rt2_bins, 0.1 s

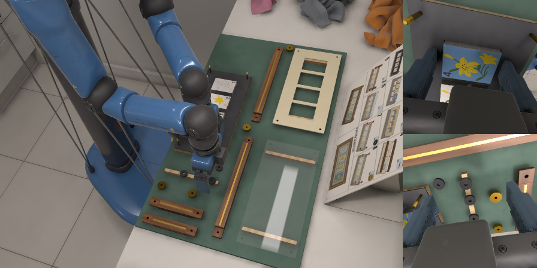R 457 -291 90, 0 0 -100, 0 -100 0, 94. L 384 -148 41, 0 1 -100, -100 0 0, 86. Base. Camera 725 -796 1074, -28 51 -82, 94 33 -11

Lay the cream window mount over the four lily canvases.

0 133 138 128 130 128 128 0 131 133 135 128 129 133 0 128 128 128
